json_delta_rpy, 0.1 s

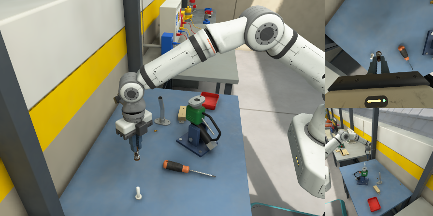R 695 228 176, 0 -1 -100, -51 -86 0, 10. Base. Camera 448 816 744, 22 -81 -55, -97 -26 0

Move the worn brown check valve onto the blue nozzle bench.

{"arm": {"position": {"x": 5.6, "y": 9.9, "z": -13.6}, "grip": 0.07}}
